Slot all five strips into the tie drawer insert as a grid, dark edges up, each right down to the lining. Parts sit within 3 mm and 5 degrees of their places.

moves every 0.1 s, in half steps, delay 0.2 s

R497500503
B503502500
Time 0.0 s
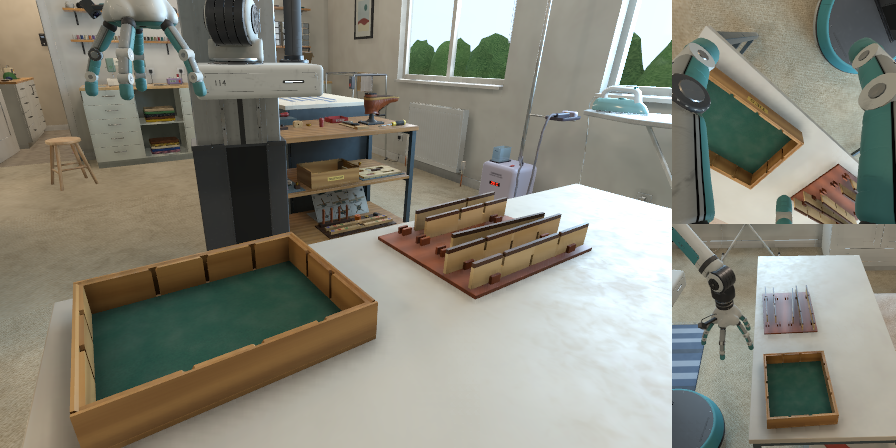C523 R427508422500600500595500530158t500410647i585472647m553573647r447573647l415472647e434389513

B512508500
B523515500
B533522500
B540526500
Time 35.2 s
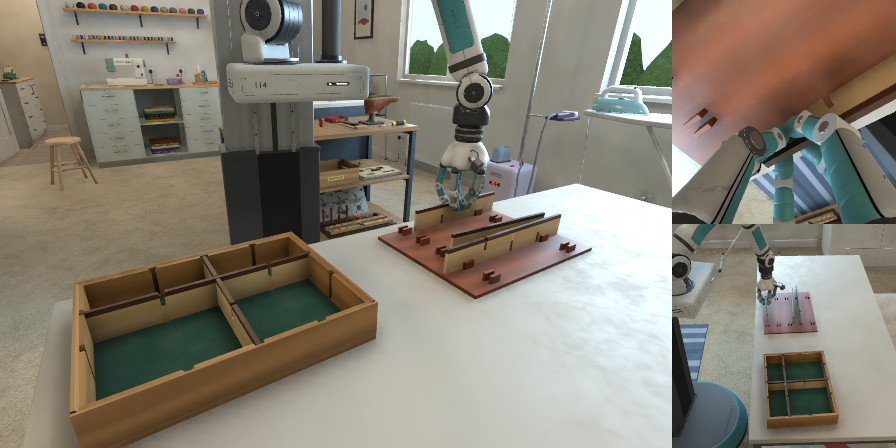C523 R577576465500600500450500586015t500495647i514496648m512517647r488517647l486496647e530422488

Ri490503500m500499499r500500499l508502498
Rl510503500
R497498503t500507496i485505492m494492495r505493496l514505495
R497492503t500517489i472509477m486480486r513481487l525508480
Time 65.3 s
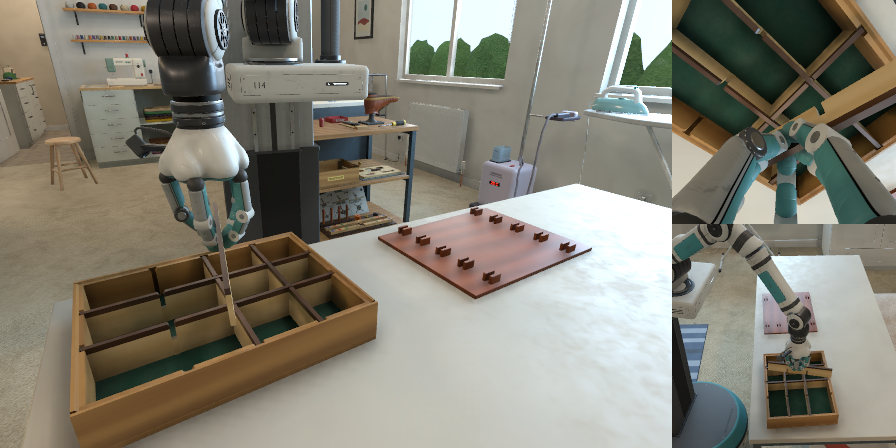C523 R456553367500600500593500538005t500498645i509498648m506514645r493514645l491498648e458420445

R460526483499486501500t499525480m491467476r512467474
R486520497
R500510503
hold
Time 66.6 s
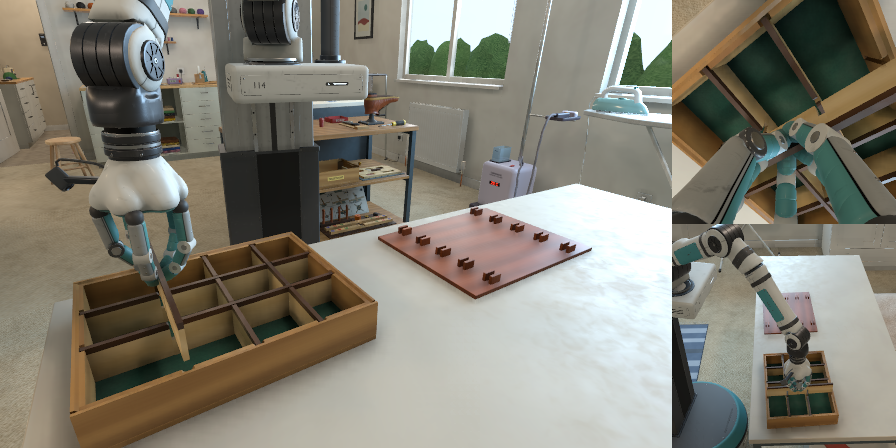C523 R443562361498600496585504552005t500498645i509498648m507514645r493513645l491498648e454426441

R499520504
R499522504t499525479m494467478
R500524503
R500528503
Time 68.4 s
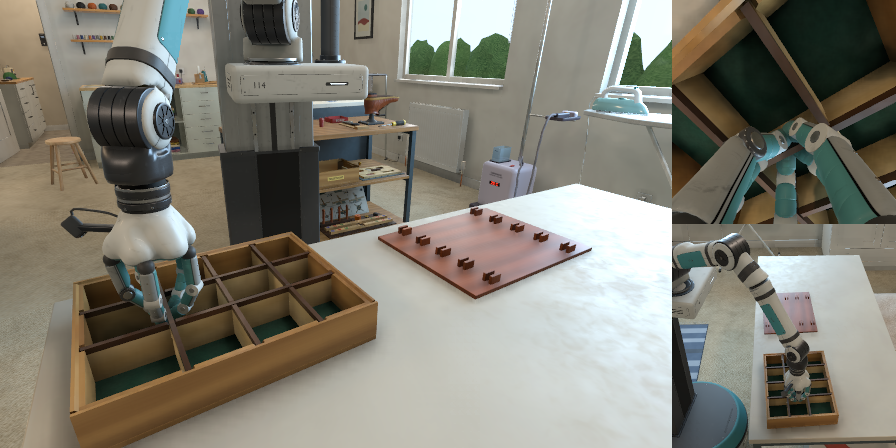C523 R443576361498600496585504552006t500497645i510497648m507514645r493514645l490497648e453436436

Rt500501500i507498500m504505499r496505499l497499499
Rt500502500m504506499r496506499l496499499
Ri507498500m503505500r497505500l493499500
Ri507499500m502503501r498503501l493499500
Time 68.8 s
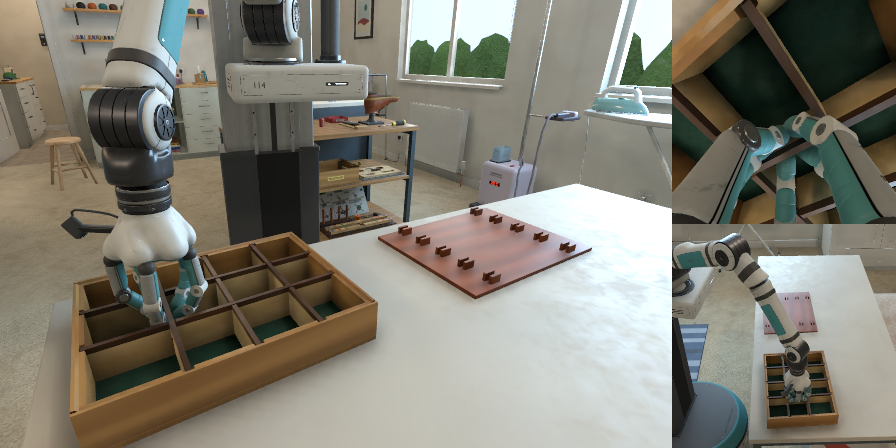C523 R444577361497600496585504552018t500495645i513495647m512520644r488520644l486495647e453436436

Ri507499500l492499501
Ri509499501m500500501r500500501l491500502
Ri511499503l489500504
Ri513499505l491500504
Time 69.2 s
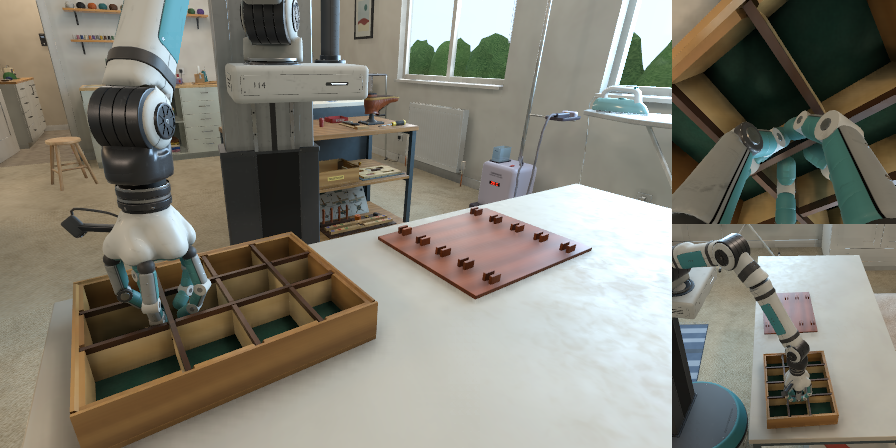C523 R444576361497600496585504552023t500496644i513495644m514524645r486524645l486495645e453436436

Ri510500505l493501504
Ri509500504l494502503
R499504504i506500503l496501502
R500498506i502500500l499500500
R500486506i500499499l499499499
R499466504t500499500i501499499m501501500r499501500
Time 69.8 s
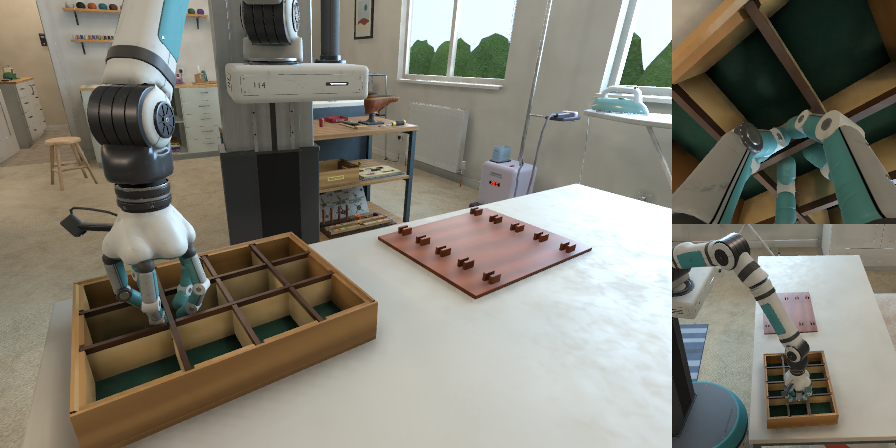C523 R443576361497600496585504552023t500496645i515496646m514524645r486523646l485496646e453435436

R499448504t500498500i501499499l499500499
R499434504t500494500i503499500m503503500r497503500l497499500
R500426503t500486502i508498501m506506501r494506501l493498501
R500424506t500481502i511497502m508508501r492508501l490497501
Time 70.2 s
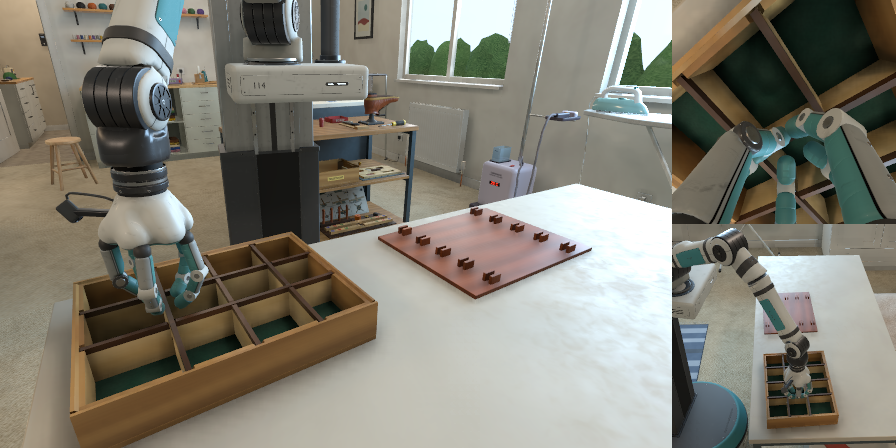C523 R443568361498600496585504552025t500494645i516494645m515524645r485524646l484495645e453429440

R499426513t500481501i512496501m509509501r492509501l488496501
R497428525501500499500t500485501i512496501m508509501r492509501l488496501
R496434544503500497500t500487500i512496500m508510500r493509500l488496500
R496458564506500497500t500488500i512496500m507510500r493510500l488496500
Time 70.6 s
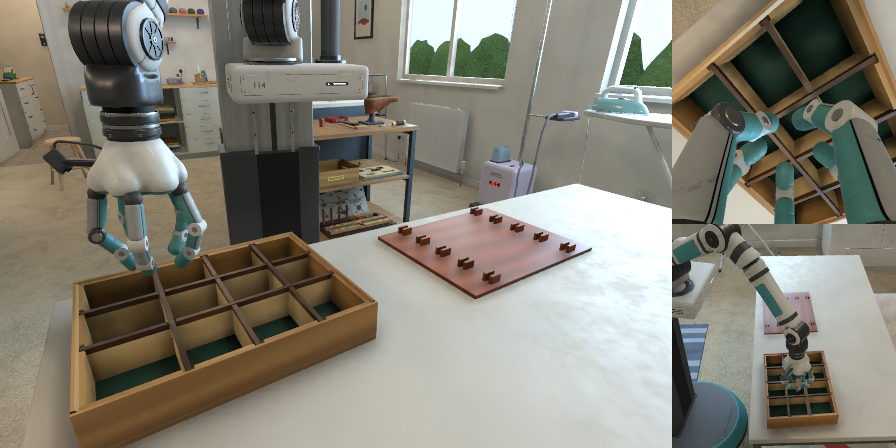C523 R443552362498600496585504552056t500473646i527491646m524533646r477533647l473491646e454418447

R495482574506500497500t500490500i510497500m506508500r494508500l490497500
R495498559i506498500l494498500
R497500537503500497500i502499500m501501500r499502500l498499500
R499502518r500499500
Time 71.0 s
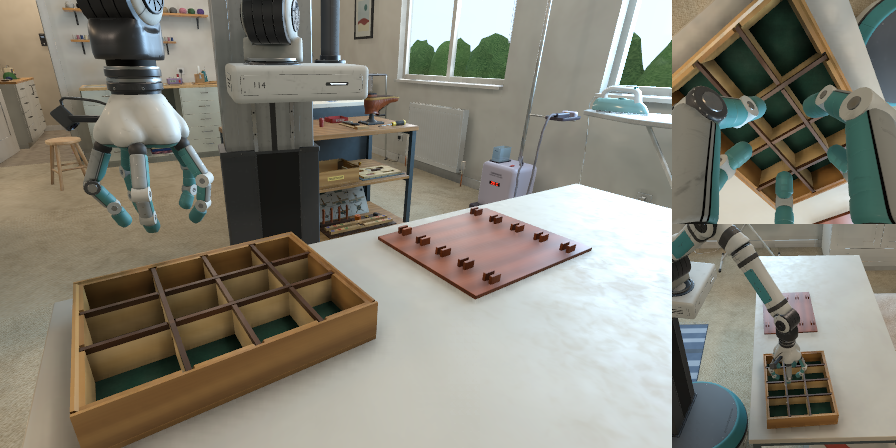C523 R443544375499600499585501552083t500459647i541487646m531544647r469543647l460487646e454409456

Ri499500500m499498500r501498500
hold
Rm498497500r502498500
Rr502497500
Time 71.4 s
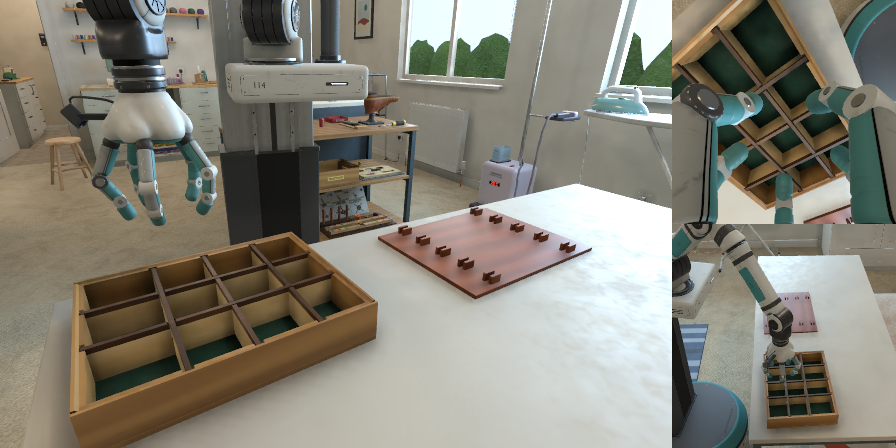C523 R442544378500600500585500552084t500457647i541486646m532544647r469543647l459487646e453409456

Rm498497500
Rr502497500
Rm498497500
Rm498497500r502497500
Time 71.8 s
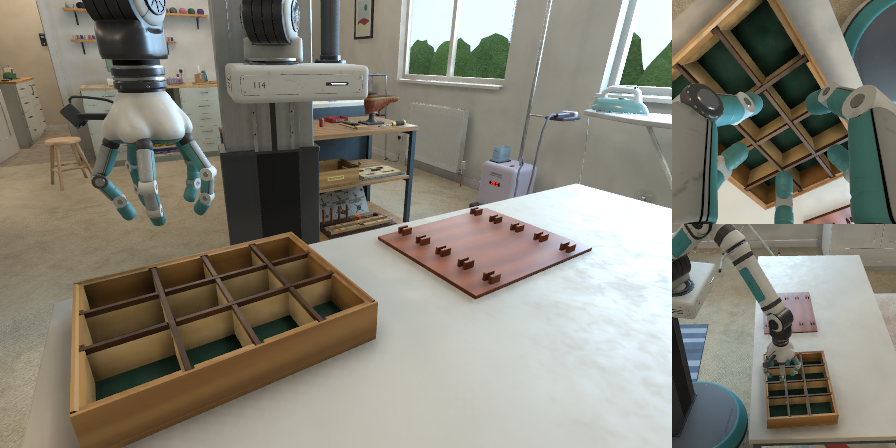C523 R442544378500600500585500552080t500457647i541486646m530541647r471541647l459487646e453409456

Rm498497500
Rr502497500
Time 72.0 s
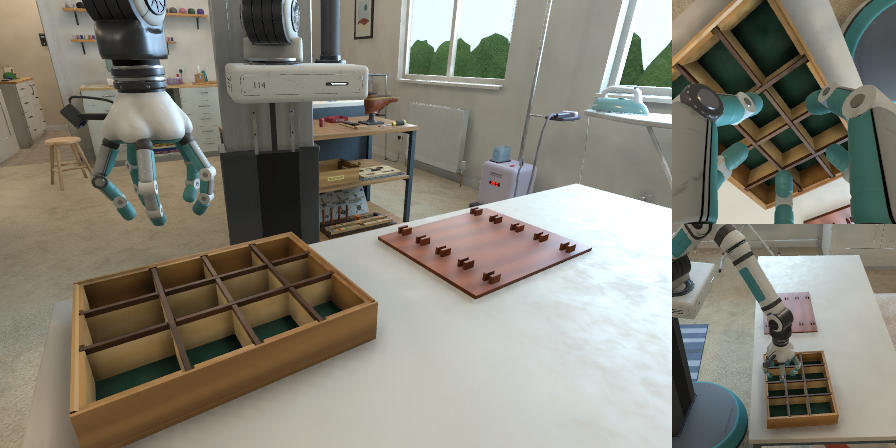C523 R442544378500600500585500552077t500457647i541486646m529540647r471539647l459487646e454409456

Rm498498500
Rm498497500r502497500
done
